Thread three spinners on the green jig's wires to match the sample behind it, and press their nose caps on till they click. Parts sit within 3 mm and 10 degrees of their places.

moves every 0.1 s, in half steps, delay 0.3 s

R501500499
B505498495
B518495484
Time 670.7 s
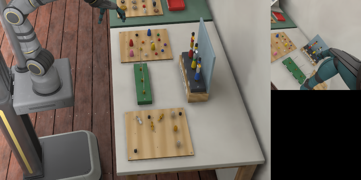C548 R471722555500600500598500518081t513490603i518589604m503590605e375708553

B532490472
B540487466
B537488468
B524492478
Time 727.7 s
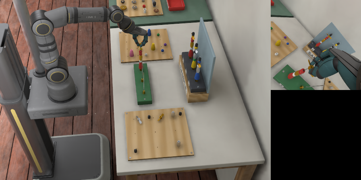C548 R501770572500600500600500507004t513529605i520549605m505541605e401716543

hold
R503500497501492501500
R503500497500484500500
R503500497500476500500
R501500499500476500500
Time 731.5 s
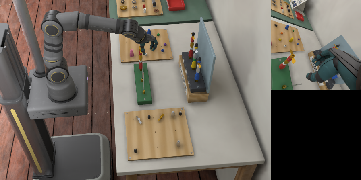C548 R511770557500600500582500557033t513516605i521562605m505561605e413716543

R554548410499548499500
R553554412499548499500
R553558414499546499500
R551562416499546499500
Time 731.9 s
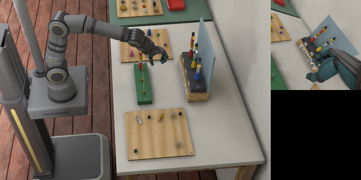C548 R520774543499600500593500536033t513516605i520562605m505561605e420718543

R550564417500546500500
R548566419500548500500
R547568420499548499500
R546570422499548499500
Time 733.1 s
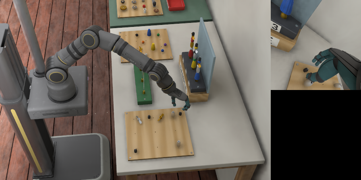C548 R544806503500600500591500459033t513516605i520562605m505561605e451736544

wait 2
R501520501t500507500i499494500m500496501
R503538503
R503552503t500506500i500494500m500495500
R503550500t500506500i500494500m500494500
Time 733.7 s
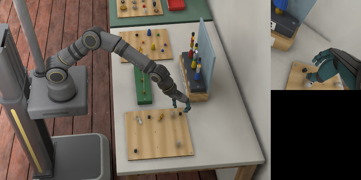C548 R544807502500600500590500456033t513516605i520562605m505561605e452737544

R500534500i500494500m500494500
R500518500t499505500i500494500m500494500
Rt499506500i500494500m500494500
Rt500506500i500494500m500494500
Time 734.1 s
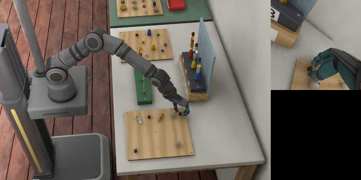C548 R545815502500600500590500456018t513524605i520554606m505555606e454740544

Rt500506500i500493500m500494500
Rt500503499i500497499m500498499
Rt501504498
Rt501505498
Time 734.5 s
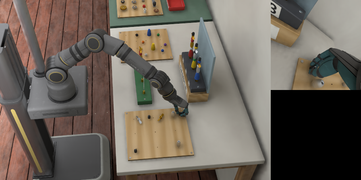C548 R545816503500600500590500456007t512529605i520549606m505549606e455740543

Ri499499499
hold
hold
hold
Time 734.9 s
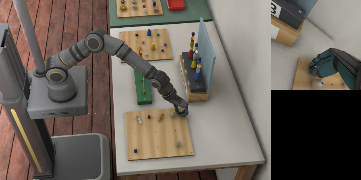C548 R545816503500600500590500456006t513530605i521547606m505549606e455740543

hold
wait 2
R499482501
R496462504501496501500
R485436524500492500500
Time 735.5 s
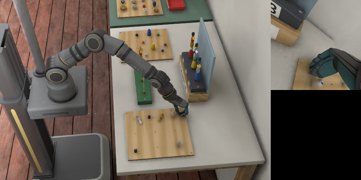C548 R545816503500600500590500456006t513530605i520548606m505549606e455740543

R469418546500486500500
R457410570500482500500
R447410583501480501500
R445414588501478501500
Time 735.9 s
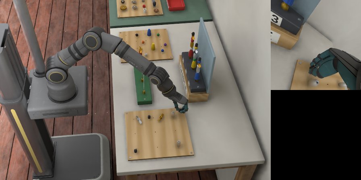C548 R544810505500600500591500459006t513530605i520548606m505549606e453738544

R442418591501478501500
R440422593501478501500
R440426595501480501500
R438430598501480501500
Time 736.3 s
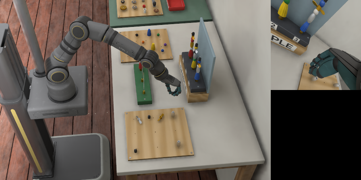C548 R536796516500600500595500468006t513530605i520548606m505549606e440727548

R436432600500478500500
R435438601499478501500
R435444604500478500500
R435454607501480501500
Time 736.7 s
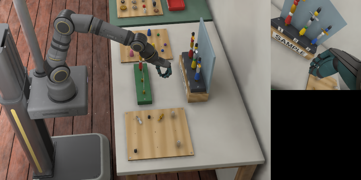C548 R526783532500600500598500480006t513530605i520548606m505549606e425719548

R432462610501480501500
R431472608500480503500t499504499m500498499
R433482605499480501500
R446492587500482500500
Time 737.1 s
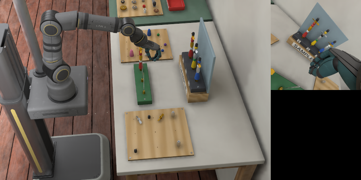C548 R513773552500600500600500494006t513530605i520548606m505549606e411716543

R460500564501486501500e486502480
R478502537
R490502516
hold
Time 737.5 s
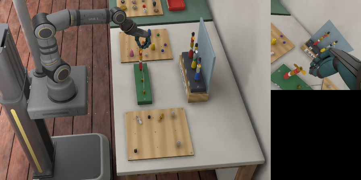C548 R502770569500600500600500505006t512530605i520548606m505549606e404716538

hold
hold
hold
hold
R504500499
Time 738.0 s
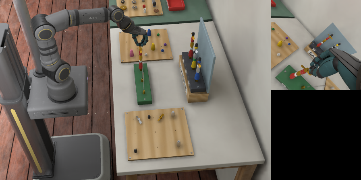C548 R500770572499600500600501508006t512530605i520548606m505549606e403716536

hold
Rt501504499
R501500499
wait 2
R500506500
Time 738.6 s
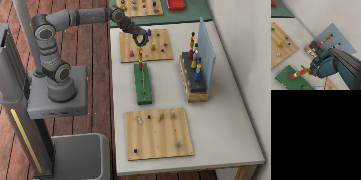C548 R500770572499600500600501508006t512530605i520548606m505549606e403716537

R500514500
R500518500
R501520499
R501514499
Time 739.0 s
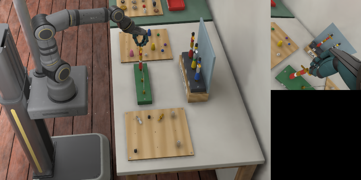C548 R500771572499600500600501508006t512530605i520548606m505549606e403716537

hold
hold
hold
Rt501503499
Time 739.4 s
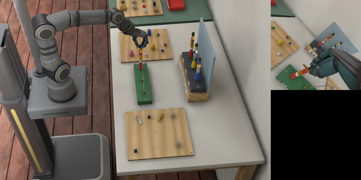C548 R500773572499600500600501508006t512530605i520548606m505549606e403716537

R501502499t500501500i500499500m500499500
Rt500499500i500501500m500501500
R501504499t500499500i500501500m500502500
R501500499t500498500i500502500m500502500
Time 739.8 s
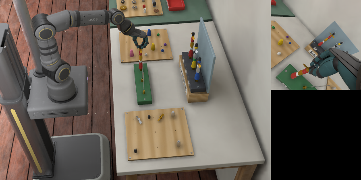C548 R500774572499600500600501508006t513530605i520548606m505549606e403716537

R501496499t500497500i500503500m500503500
R503486500t500495500i500506500m500505500
R503478500
R504472501
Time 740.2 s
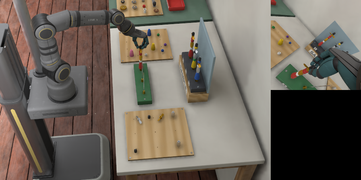C548 R500774572499600500600501508010t512528605i520550606m505551606e404716537

R506472500t500499500i500501500
R504480499
hold
Rm500499500
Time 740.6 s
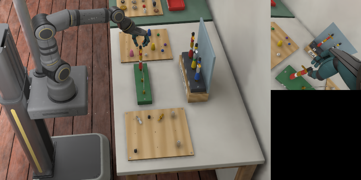C548 R501771573499600500600501508019t512524605i520555606m505555606e403716537

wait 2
Rt500507500i500493500m500494500
hold
Rt500507499i499492499m500494499
Rt500507499i499492499m500494499
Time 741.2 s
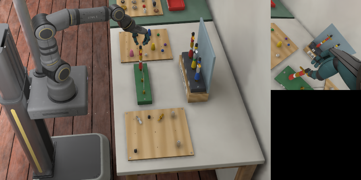C548 R501769573499600500600501508019t512523605i520555606m505555606e404716537

Ri500493500m500494500
Rt500504500m500495500
Rt500504500m500496500
Rt500502499i499497499m500498499
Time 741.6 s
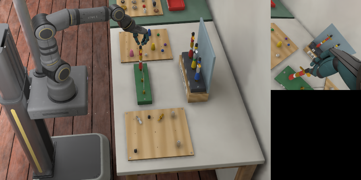C548 R501769573499600500600501508003t512531604i520546605m506547605e404716537

R503504500t501508497i498495498m499496498
R503510500m499495498
R501516501t501504499i499498499m500498499
R500520500m500498499
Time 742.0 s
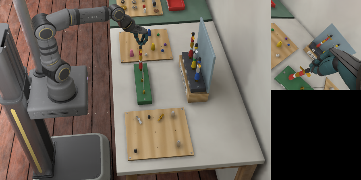C548 R501769573499600500600501508000t512535605i520542606m506543606e404716537

R501520499
R501522499
R501528499t501506498i499495499m500497499
R501532501
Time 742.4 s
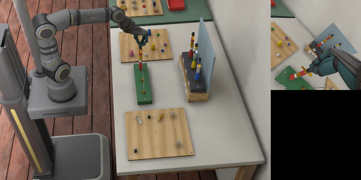C548 R501771573500600501600500508000t512535604i520542605m505542605e404716537

R501534501499500501500
hold
hold
hold
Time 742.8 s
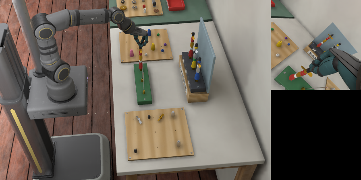C548 R501772573501600501600499508000t513535604i520541605m505542605e404716538

R506528511t501503499i500499499m500499499
R510524527t500493501i502509502m500509501
R522530558499496501500t500481501i501521501m501521502
R535540587499494501500t503479501i501524501m501523501
R541552607500490500500t508478501i499515499m500515499
R544550610501490499500t507488500i499509499m499507499
